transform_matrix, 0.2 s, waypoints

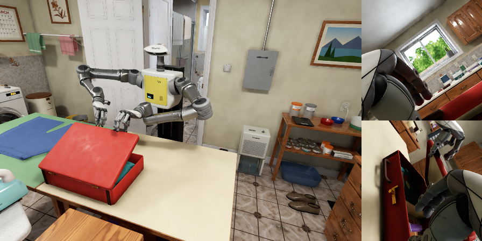R 593 -94 983, 51 14 -85, 27 91 31, 39, tips 14 23 134, 26 78 136, 7 78 135, -11 44 71. L 704 192 1069, 79 9 -61, -60 -7 -79, 48, tips 10 2 134, 25 -61 135, 7 -61 136, -11 -43 71. Base. Camera 1296 852 1497, -81 -43 -40, -48 87 4
right matrix: -0.819 0.268 0.507 0.593 0.387 0.911 0.143 -0.094 -0.424 0.314 -0.850 0.983; gripper: 0.039; thumb: 0.014 0.023 0.134; index: 0.026 0.078 0.136; middle: 0.007 0.078 0.135; ring: -0.011 0.044 0.071
left matrix: 0.117 -0.603 0.789 0.704 -0.993 -0.071 0.093 0.192 0.000 -0.795 -0.607 1.069; gripper: 0.048; thumb: 0.010 0.002 0.134; index: 0.025 -0.061 0.135; middle: 0.007 -0.061 0.136; ring: -0.011 -0.043 0.071
base: 0.000 0.000 0.000

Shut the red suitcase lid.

right index: 0.026 0.078 0.135; ring: -0.011 0.044 0.070
left matrix: 0.117 -0.582 0.804 0.695 -0.993 -0.064 0.098 0.190 -0.006 -0.810 -0.586 1.052; gripper: 0.050; thumb: 0.009 0.005 0.134; middle: 0.007 -0.062 0.136
